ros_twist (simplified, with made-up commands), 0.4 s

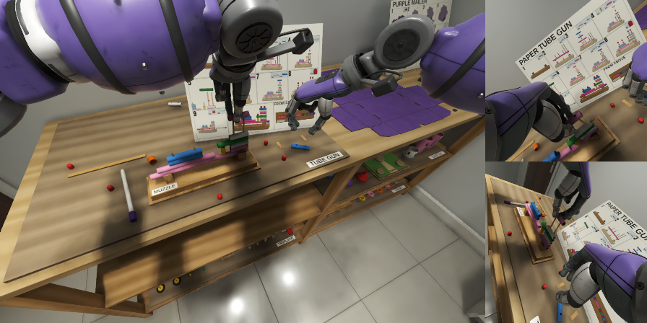R 497 -261 132, 0 0 -100, 71 71 0, 27, tips 15 26 124, 24 68 126, 7 67 125, -10 40 66. L 524 -96 181, -4 2 -100, -100 -3 4, 8, tips 15 -35 124, 24 -59 125, 6 -57 125, -11 -43 56. Base. Head -15 49. Camera 179 -20 427, 63 -17 -75, -26 -97 0

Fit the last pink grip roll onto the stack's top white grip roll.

right_twist: {linear: {x: 0.000, y: 0.000, z: 0.000}, angular: {x: 0.00, y: 0.00, z: 0.00}}
right_gripper: {position: 0.027}
right_thumb: {thumb_x: 0.000, thumb_y: 0.000, thumb_z: 0.000}
right_index: {index_x: 0.000, index_y: 0.000, index_z: 0.000}
right_middle: {middle_x: 0.000, middle_y: 0.000, middle_z: 0.000}
right_ring: {ring_x: 0.000, ring_y: 0.000, ring_z: 0.000}
left_twist: {linear: {x: 0.000, y: 0.001, z: -0.069}, angular: {x: 0.00, y: 0.00, z: 0.00}}
left_gripper: {position: 0.000}
left_thumb: {thumb_x: 0.000, thumb_y: 0.000, thumb_z: 0.000}
left_index: {index_x: 0.000, index_y: 0.000, index_z: 0.000}
left_middle: {middle_x: 0.000, middle_y: 0.000, middle_z: 0.000}
left_ring: {ring_x: 0.000, ring_y: 0.000, ring_z: 0.000}
cmd_vel: {linear: {x: 0.000, y: 0.000}, angular: {z: 0.000}}
head: {pan: 0.00, tilt: 0.00}
